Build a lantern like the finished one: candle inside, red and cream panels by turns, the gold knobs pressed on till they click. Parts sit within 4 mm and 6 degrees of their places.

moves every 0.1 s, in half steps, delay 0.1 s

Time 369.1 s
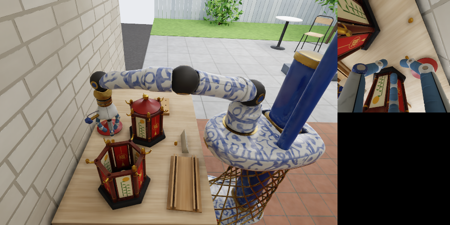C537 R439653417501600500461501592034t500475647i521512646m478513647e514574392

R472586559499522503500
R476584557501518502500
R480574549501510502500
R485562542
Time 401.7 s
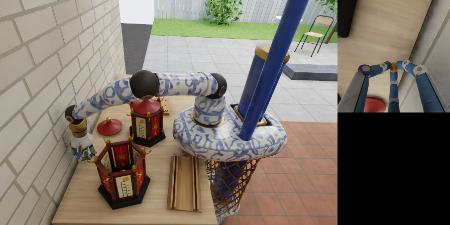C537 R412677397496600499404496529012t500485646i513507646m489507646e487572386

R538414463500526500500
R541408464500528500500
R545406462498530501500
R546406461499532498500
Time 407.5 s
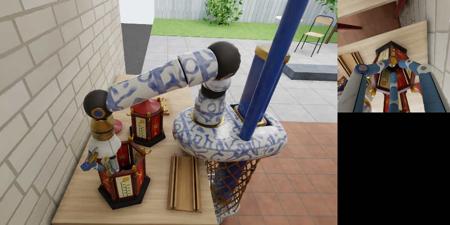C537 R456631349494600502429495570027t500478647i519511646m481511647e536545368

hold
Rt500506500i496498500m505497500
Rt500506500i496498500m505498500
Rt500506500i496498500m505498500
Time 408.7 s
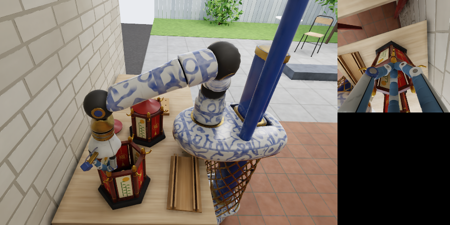C537 R456631349494600501429495570000t500494648i508505647m493504648e536545368

Ri497498497
hold
R498496501
R498486501500502496500
R498490501498502492500
R498506501498500492500m505497497e485508498
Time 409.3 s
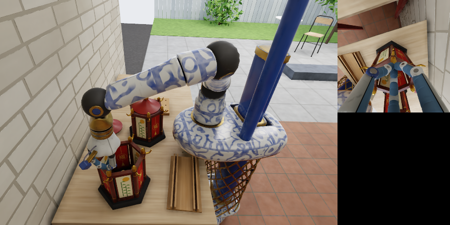C537 R456629349497600501430497571000t500494648i508505647m493504648e534544368

R498512501499500494500t500504497e487512494
hold
R500502500t500503498
hold
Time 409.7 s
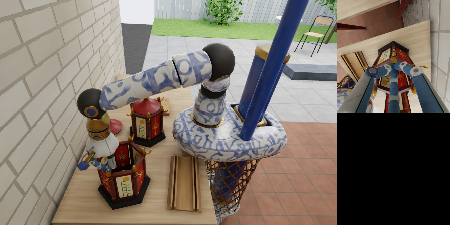C537 R456631349500600500430500571000t500494647i508505647m494505647e533546368

hold
Rm504498497
hold
Rm504498498
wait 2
R498506501
R498512501
R498516501
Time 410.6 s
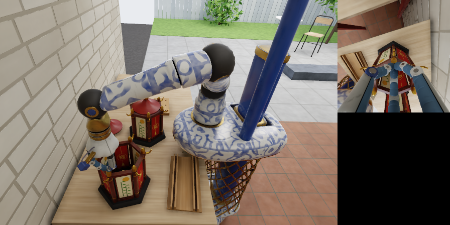C537 R456631349500600500430500571000t500494647i508505647m493505647e533546367

R500516500
R500518500
R501520502t500504498m504497498
R500526500
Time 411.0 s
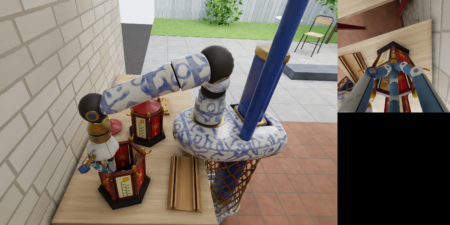C537 R456634349500600500430500571000t500495646i507505647m494505647e532547367

R499530498
R500530500
hold
hold
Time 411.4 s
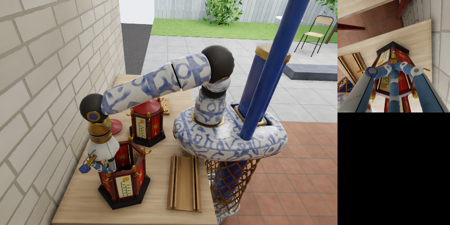C537 R456634349499600500430499571000t500495646i507505646m494506647e532547367

R501516497
R502502499
R505488501
R516476504t500503500m505495498
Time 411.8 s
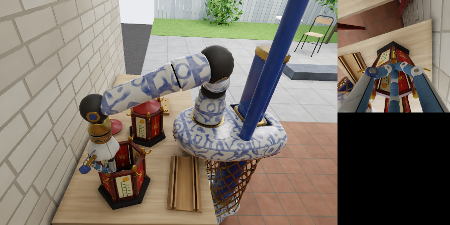C537 R456634349500600500430499571000t500496646i507505646m494506647e533547367

R542474512m504496498
R568478520t500503499e560460518
R579488523499500498500e566462521
R574498519
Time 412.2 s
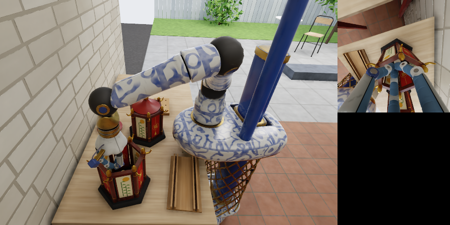C537 R466629352499600500430500571000t500495647i508505647m493505648e544539371

R552506513
R533506508
R515504505
hold
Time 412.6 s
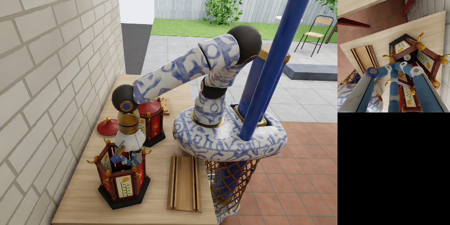C537 R477630354500600500430500571000t500495647i508505647m493505648e549536374

hold
Rt500503498
hold
Rm504496497
hold
Rm504497497
hold
Rt500503498
hold
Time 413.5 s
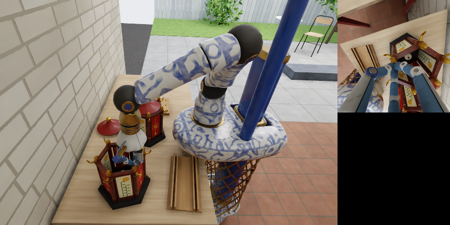C537 R477630354500600500430500571000t500495646i508505647m493505647e549536374

hold
R499506498
R499514498t500502499
R500518500
R502518499
R500518500
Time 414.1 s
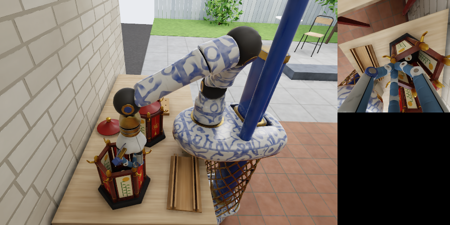C537 R476633354500600500430500571000t500494647i508505647m493505647e548537373

R500520500t500504499
R500524500
R500528500
R500530500
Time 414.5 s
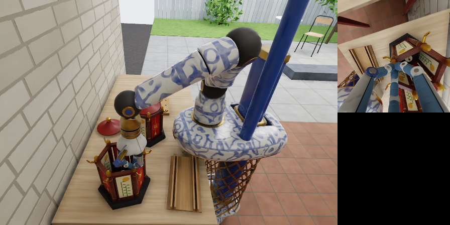C537 R476634354500600499430500571000t500496646i508505647m494506647e548537372

Rt500503500m505494498
hold
hold
hold
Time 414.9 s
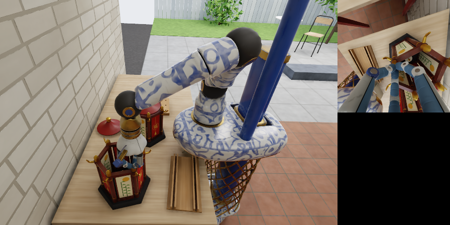C537 R476635354499600499430500571001t500498646i509508647m492508648e548537372

hold
hold
R500530500
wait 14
R501518502
R501504502
R501490506
R504478514
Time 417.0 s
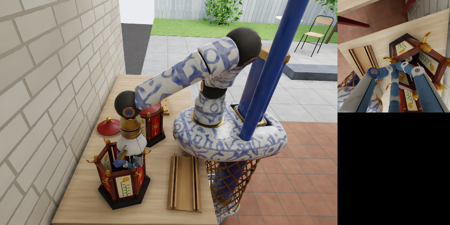C537 R476634354500600500429500571000t500498646i509506647m493506648e548537373

R508474542500500500500t500501499e514474524
R517478567e516466535
R521490578e515464540
R524500574e512470539
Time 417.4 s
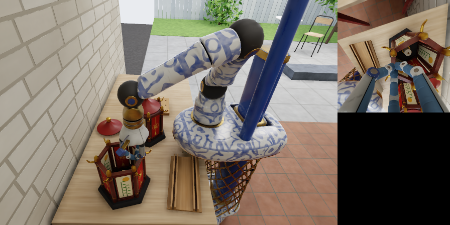C537 R478630362500600499429500571000t500496647i508505647m493505648e551532378

R518506554
R511506533
R504506514
hold
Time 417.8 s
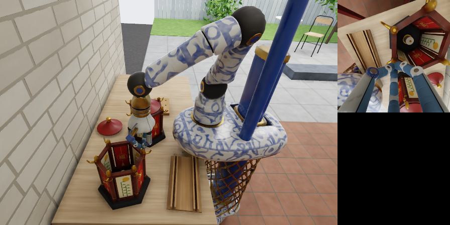C537 R482630374500600499429500571000t500495647i508505647m493505648e552527385

hold
Rm505496497
Rt500502498m505497497
Ri496498498
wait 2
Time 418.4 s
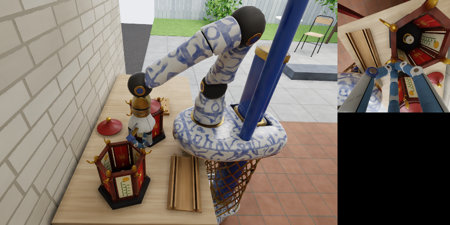C537 R482631374500600500429500571000t500495646i508505647m493505648e552527385

hold
R500506500
R498514501
R498516501
R500516500t500502499
R500518500
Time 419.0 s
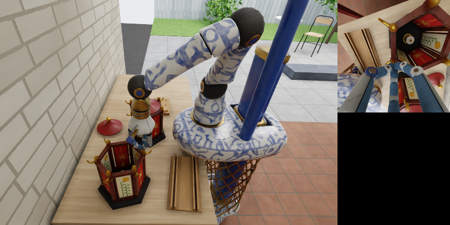C537 R482633374500600500429500571000t500495646i508505647m493505648e551528384

R500520500t500503499
R500526500
R500530500t500503499
R502530499
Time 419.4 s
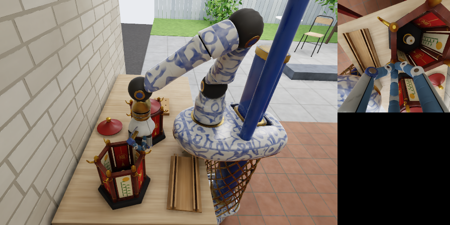C537 R482634375499600500430500571000t500496646i508505647m494506647e550528383

R502530499t500503500
hold
hold
hold
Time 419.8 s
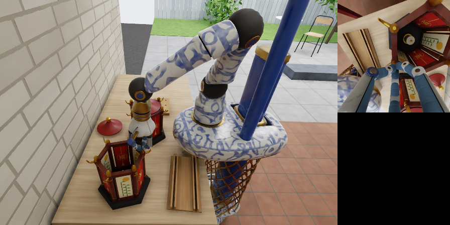C537 R482635375499600500430500571001t500499644i510509648m492509648e550528383

R500530500
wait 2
R500518500
R500504500
R495488503
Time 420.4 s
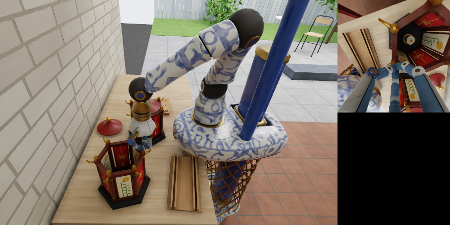C537 R482635375499600500429500571001t500498645i509507648m492508648e551528383

R490476511t500501500m506493497
R475476532t500501499
R456482552t500501499e467498503
R444492559
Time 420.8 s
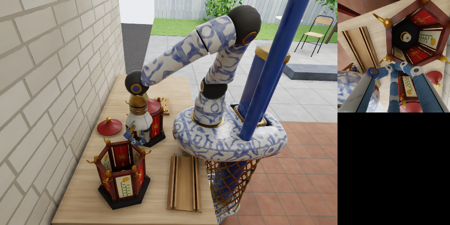C537 R477630381500600500430500571000t500496646i508505647m493505648e548527385

R443500553
R458506539
R474506523
R489504509
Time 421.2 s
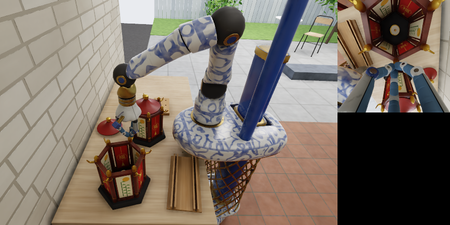C537 R467631389500600500429500571000t500496647i508505647m493505648e539528385

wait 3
Rt500502499
Rm505496497
hold
hold
Rm505497497
hold
hold
R500506500m504497497
R498510501t500501499
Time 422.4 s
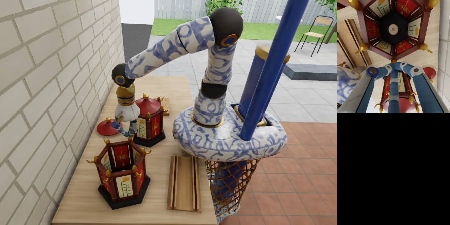C537 R467631390500600500429500571000t500495647i509505647m493506648e538528385

R498514501502500499500
R500516500
R500518500
R501520502t500503499
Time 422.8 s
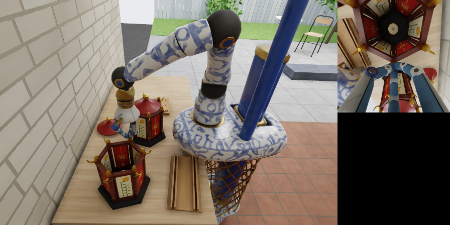C537 R467634390500600500430500571000t500496646i508505647m493506648e537530383

R501526502
R502530499m505495498
hold
hold
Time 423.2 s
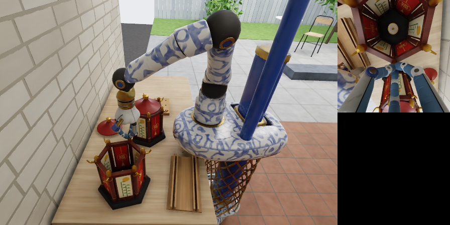C537 R467635390499600500430499571000t500497645i508506647m493508647e536530383

R499530498t500502501m505493498
hold
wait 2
R500518500
R499504498
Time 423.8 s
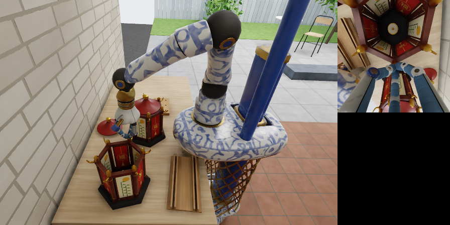C537 R467634390499600501430499571000t500499645i509507647m493509647e536530383

R495490496
R487478494
R460474487t500502499e481512488
R434478479e458528476
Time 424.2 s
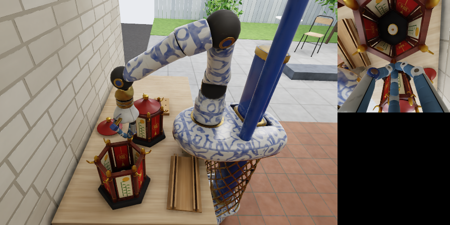C537 R465632389500600501429500571000t500496647i509506647m493506648e537530384

R421492477e443536476
R425500484e440538482
R445506491
R466510494
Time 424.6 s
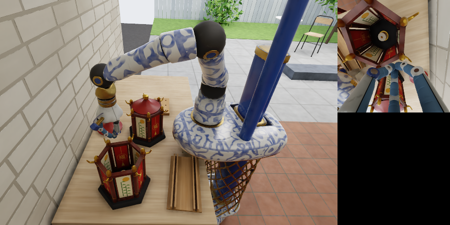C537 R451629385501600501430500571000t500496647i509506647m493506648e526537379

hold
R497502499
hold
R500500500t500502498m505495497
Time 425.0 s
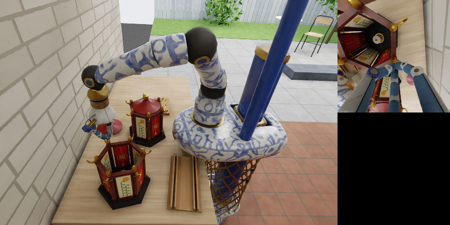C537 R446631384500600500429500571000t500496647i509506647m493506648e523539379

hold
Rm505496497
Rt500502499
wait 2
R500506500t500502499m504496497
R500514500
R498516501
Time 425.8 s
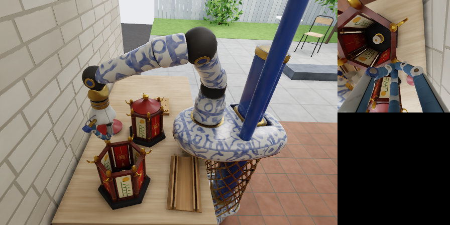C537 R446632384500600500430500571000t500495647i509505647m493506648e522540378

R499516503
R501518502
R502522499t500502499
R500528500
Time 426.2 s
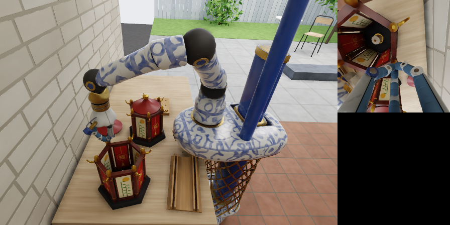C537 R446634384500600500430500571000t500497645i508506647m493507647e521540378

R500534500
Rt500502501m505494498
R499532498
hold
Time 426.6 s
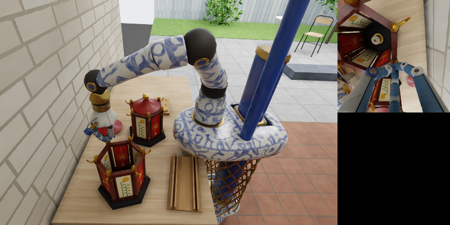C537 R446635385499600500430499571000t500498645i508507647m493508648e521540378

hold
hold
hold
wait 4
R500520500
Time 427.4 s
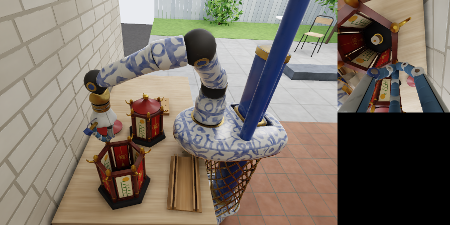C537 R446635385499600500430499571000t500499645i509508647m492509648e521541378

R499506498
R497492495
R495478484
R490472460t500502499m505495497
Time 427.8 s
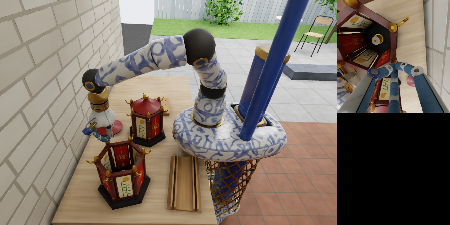C537 R446633384500600500430500571000t500497647i509506647m494505648e522540378

R482476434t500501499e497520479
R482492422e493530472
R484504426e490530476
R487508447e491522485
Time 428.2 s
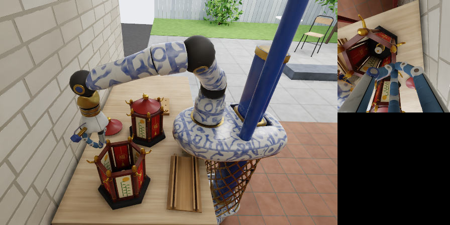C537 R442630368500600501430500571000t500496647i509505647m493505648e521545374

R492508467e492516491
R496506486
R500502496
hold
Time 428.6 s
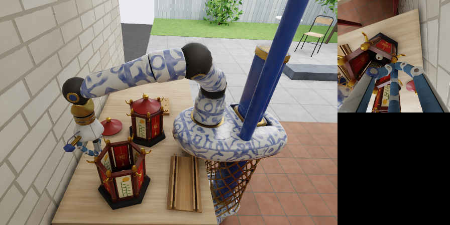C537 R441631364500600500430500571000t500495647i509505647m493505648e520548372

hold
Rm505496497
Rt500502498
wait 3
R500506500t500502499m504497497
R498512501
R498516501
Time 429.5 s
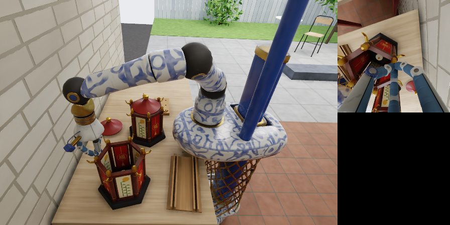C537 R441632364500600500430500571000t500495646i508505647m493505648e519548372

R500516500
R500518500
R500520500t500502499
R500526500t500502500
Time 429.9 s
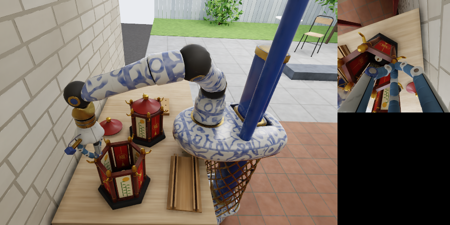C537 R441634364500600500430500571000t500496646i508505647m493506648e519549372

R500530500t500502500
R500530500m505495498
Rt500502500
hold
